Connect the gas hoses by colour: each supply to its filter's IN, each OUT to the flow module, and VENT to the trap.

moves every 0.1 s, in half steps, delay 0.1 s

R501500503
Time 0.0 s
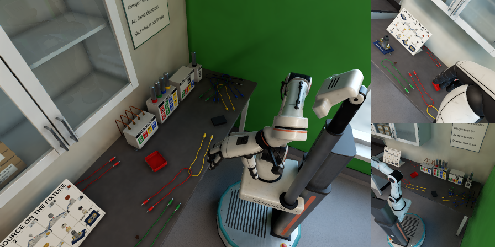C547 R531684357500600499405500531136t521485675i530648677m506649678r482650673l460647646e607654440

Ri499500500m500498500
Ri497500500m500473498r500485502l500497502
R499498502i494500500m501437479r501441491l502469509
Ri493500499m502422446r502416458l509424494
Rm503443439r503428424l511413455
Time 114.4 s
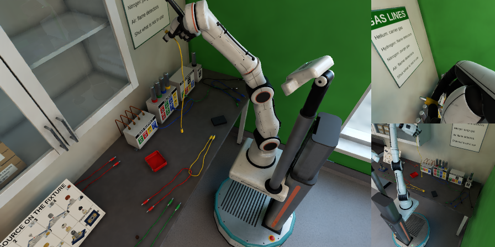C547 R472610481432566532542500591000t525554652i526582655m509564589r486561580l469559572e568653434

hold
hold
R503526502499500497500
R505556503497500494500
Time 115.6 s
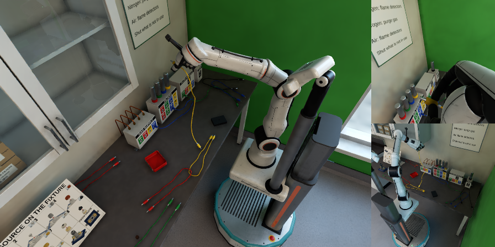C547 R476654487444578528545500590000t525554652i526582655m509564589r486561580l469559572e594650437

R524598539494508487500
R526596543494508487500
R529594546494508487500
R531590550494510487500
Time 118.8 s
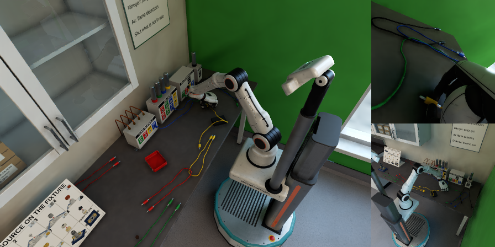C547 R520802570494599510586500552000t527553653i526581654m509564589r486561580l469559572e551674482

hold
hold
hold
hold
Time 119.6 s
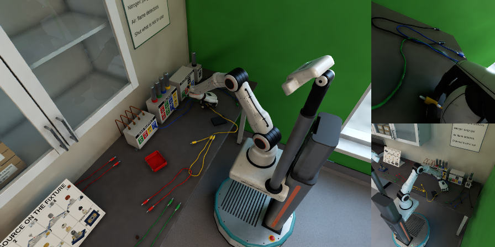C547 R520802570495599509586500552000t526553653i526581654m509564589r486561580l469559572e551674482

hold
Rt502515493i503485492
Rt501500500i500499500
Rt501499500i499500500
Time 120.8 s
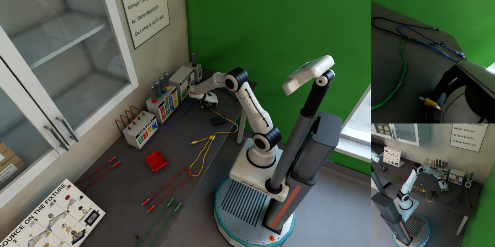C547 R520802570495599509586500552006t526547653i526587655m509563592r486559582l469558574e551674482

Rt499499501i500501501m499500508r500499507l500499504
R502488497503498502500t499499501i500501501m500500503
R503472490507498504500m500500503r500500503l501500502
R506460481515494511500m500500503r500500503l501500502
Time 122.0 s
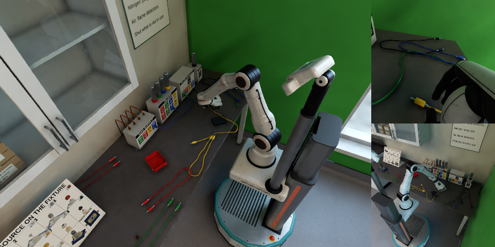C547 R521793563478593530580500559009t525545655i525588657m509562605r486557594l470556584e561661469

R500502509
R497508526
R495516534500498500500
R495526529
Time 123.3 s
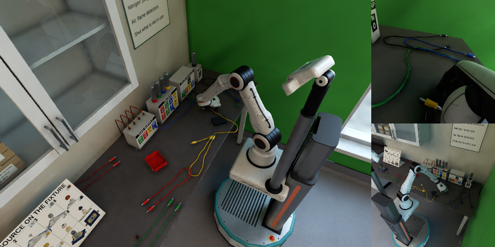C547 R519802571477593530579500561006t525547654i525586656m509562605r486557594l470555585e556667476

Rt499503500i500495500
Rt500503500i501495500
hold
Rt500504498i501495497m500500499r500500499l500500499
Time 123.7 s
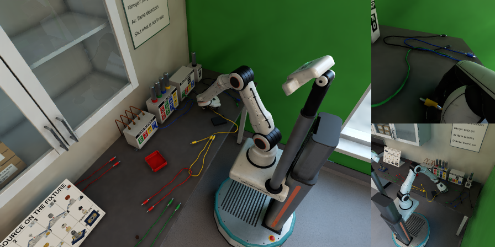C547 R519802571477593530579500561001t525549654i526582657m509562605r486557594l470555585e556667476

Rt502517491i503484490m500500496r500501496l500501497
Rt504528483i506473481m500499495r500500496l501500496
Rt504529483i506473481m500500495r500500496l501501496
Rt504526486i505475485m500500495r500500496l501501496
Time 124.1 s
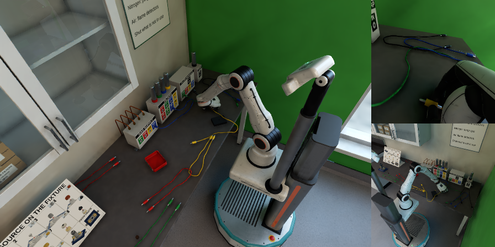C547 R519802571477593529579500561000t524552653i526579655m509562600r486557590l470556581e556668477

Rt503523489i504479488m500500496r500500496
Rt503518492i503483491m500500496r500501496l501501497
Rt502514493i502486493m500500496r500501496l500501497
Rt503516492i501485492m500500496r500501496l500501497
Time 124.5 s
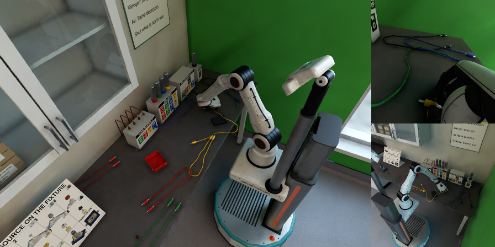C547 R520802571477593529579500561000t524552654i530579656m509562595r486558585l470557577e557667476

Rt503520490i499482489m500500496r499501496l500501497
Rt504523488i503479487m500500496r499501496l500501497
Rt505526485i502476484m500501497
Rt506529483i502473482m500502498r500502498l500501498
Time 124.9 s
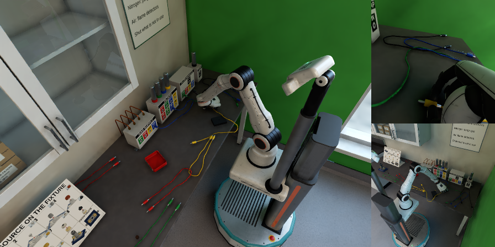C547 R520802571477593529579500561000t524552654i527579655m509562590r486558580l469559573e557667476

Rt507532480i506471480
Ri506471480r500502499
R501478498r499502499
R501450498
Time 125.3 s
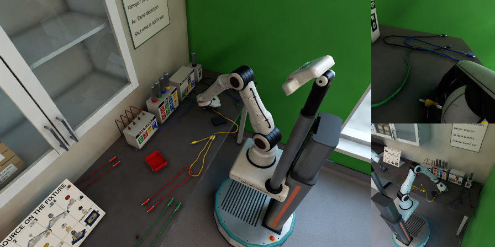C547 R520801571478593529579500561000t524552654i526579655m509564589r486560579l469560572e557667476

R488426493499496502500
R469420485495490504500t506529483i506474483m500500499
R442438476492480507500t506532480i506472480
R420466466488472509500
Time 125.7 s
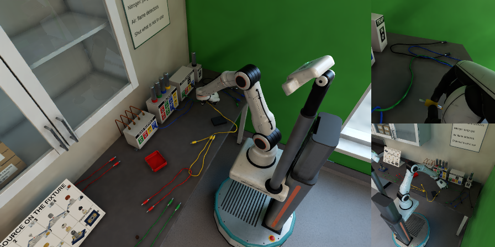C547 R512786567473593525574504567000t524552654i526579655m509564588r485561579l469560572e563661468

R404486462485468510500
R400494462485468510500
R398506472485470510500
R397516487486474508500
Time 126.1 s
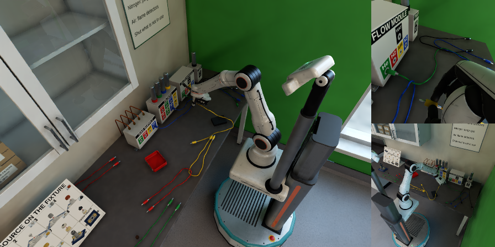C547 R493784559464593510559514579000t524552654i527579655m509564588r485561579l469560572e562660466

R402530511490482506500
R411540532
R427536539
R446520531501498503500t506533480i507469479m500500501
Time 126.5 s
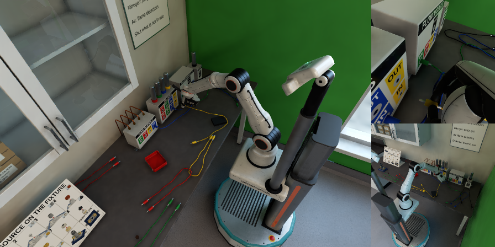C547 R471792563462592500550521584000t524552654i527579655m509564588r485561579l469560572e548671475

R469508519
R490502506
hold
Rt506530482i507470481m500500499
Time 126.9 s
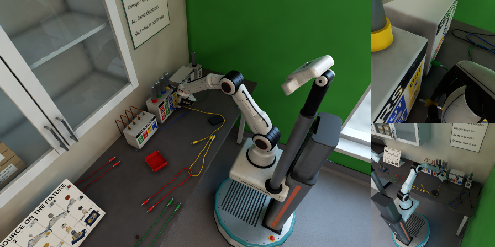C547 R467793566461592500550521584000t524553654i526580656m509564589r485561579l469560572e546674477

R500498500t505527485i506474484m500501497r500502498l500501498
R497498501500504500500t504523488i505477487m500501496r500501497
R496496500500506500500t503520490i504481489m500501497r500501497
R493496501500506500500t504519490m500501500r500501499
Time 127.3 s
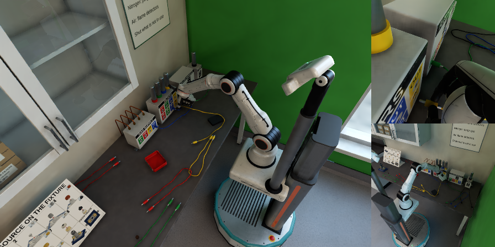C547 R466793566461592501552521583000t523552654i526579656m509565585r486562577l468561570e545675477

R491496504t504521489i504480488m500500502r500500501l501500501
R490498506t504520490i504481489l501499501
R491500504
R493498505t504517492i503484491
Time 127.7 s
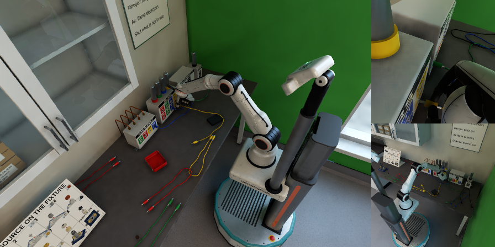C547 R464793567461592502553521582000t523552654i526579656m509565587r486562578l468560571e544676478

R493496505t504518491i504482490m500499501r499500501l501500501
R490496506502498501500t505522489i503479488
R485498505t506525486i502476485
R484498507t508528484i506473482m500500501
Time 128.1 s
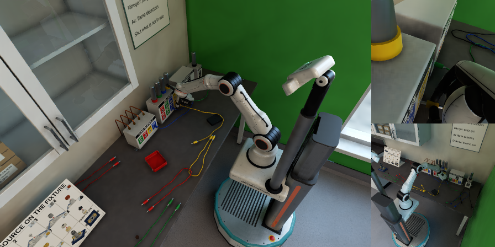C547 R464793568461592502553521582000t520552654i526579657m509564588r485562579l469560572e543677478

R501498498500500500500t509531482i506470480
Rt509532481i506469478
hold
Ri507469477
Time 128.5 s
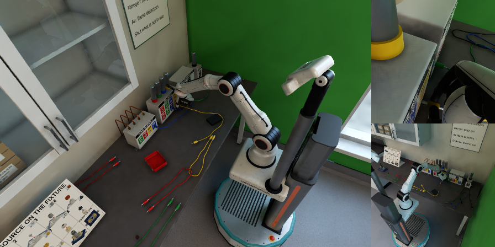C547 R463793567461592502553521582000t521553654i526579657m509564589r485562579l469560572e543677478

hold
hold
Rt508530482i506471479m500500499r500500499
R497498501t508526486i506474483m500501497r500501497l500501498
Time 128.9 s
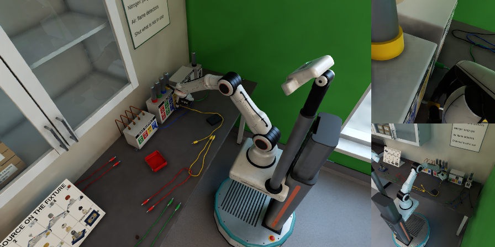C547 R463793568461592502553521582000t521552654i526579657m509564589r485562579l469560572e543677478

R494498503t507522489i505478486m500501496
R491498504t506518491i503481489r500502498
R491498504i504482489m500500501r500501500l500499501
Rt506521489i504478486r500500501l501499501
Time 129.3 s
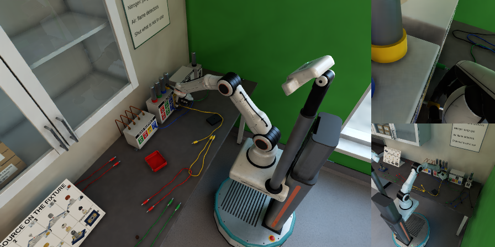C547 R462793568461592502553521582000t521552654i528579657m509565585r486562577l468561570e543678479

R493498501t507524487i504476484m500499503r500499501l501499502
Rt508528484i506473481r500499501
Rt509531482i507470478
Rt510533480i508468476m500500501
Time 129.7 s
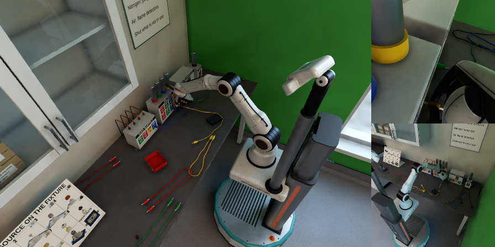C547 R462793568461592502553521582000t520552654i526579657m509564588r486561579l468560571e542678479

R495498502t509533480
R491496504
R488494505
R488494505
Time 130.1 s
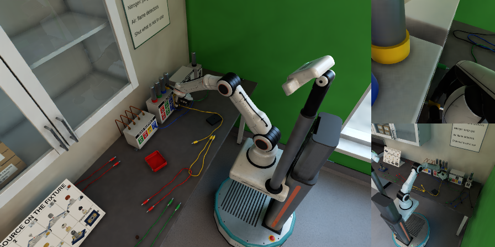C547 R461792569461592502553521582000t520553654i526579657m509564589r486561579l468560572e542679479

R489494503
hold
hold
R492494502500498500500
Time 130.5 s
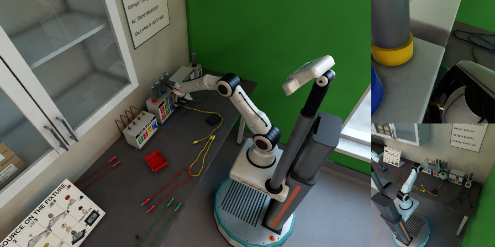C547 R461792569461592502553521582000t520553654i526579657m509564589r486561579l468560572e542679479

R495498502500496500500t506521489i505478487
R495502502502494501500t501504498i501496498
R497506501502492501500t500499500i500501500
R498508499t500499500i500502500
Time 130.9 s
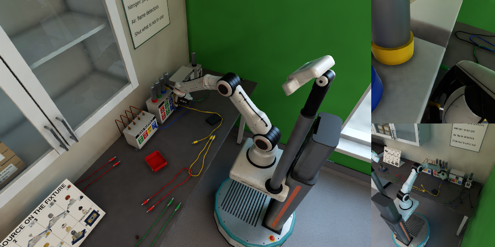C547 R460792569460592501550521584000t519552654i526580657m509564589r486561579l468560572e542679479

R503508495t501498500i500502500
R515508490t501498500i500502500
R525506484t501495500i499506499m500499505r500498503l501498503
R532504479t503495500m500498510r500498505l501498504
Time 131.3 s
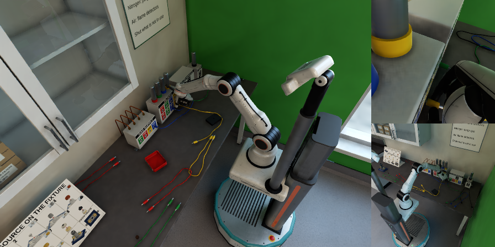C547 R463794568461592500549521585004t520548654i526584657m509564590r486561579l468559572e543677479

R529502482t504496501m500497511r500497510l501497508
R517500491t503500501i500500501m499499512r500500506l501499505
Ri500499500m499500507r500499503l502497505
Rm499501508r500500503l501498504
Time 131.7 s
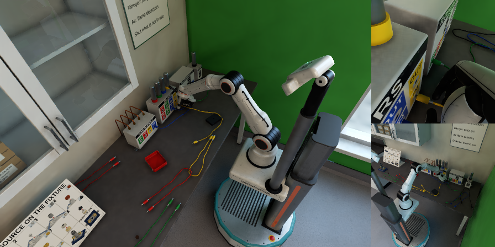C547 R466795565460592501549520585008t524545655i525588657m509561603r486559588l469557579e545675477

Rm500502506
Rt500505500i500495500m500501502r500499506l500501504
Rm500501499r500499504
Ri500495500m500500498
